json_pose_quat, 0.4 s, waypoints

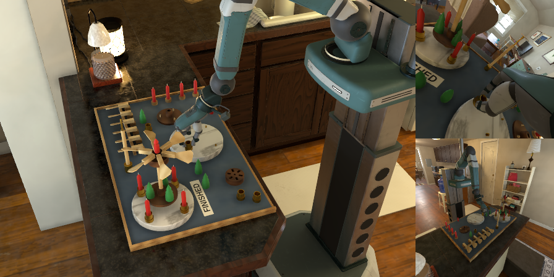R 541 -101 999, 0 0 -100, 97 -24 0, 5, tips 15 33 123, 15 62 125, 7 45 63. Base. Camera 955 994 2008, -31 -70 -65, -91 41 -1
{"arm": {"position": [0.541, -0.101, 0.999], "rotation": [0.001, -0.788, -0.616, -0.002], "gripper": 0.005, "thumb": [0.015, 0.033, 0.123], "index": [0.015, 0.062, 0.125], "middle": [0.007, 0.045, 0.063]}, "base": [0.000, 0.000, 0.000]}

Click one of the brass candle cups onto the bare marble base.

{"arm": {"position": [0.546, -0.114, 0.988], "rotation": [0.001, -0.794, -0.608, -0.002], "gripper": 0.000, "thumb": [0.016, 0.039, 0.123], "index": [0.016, 0.055, 0.123]}}
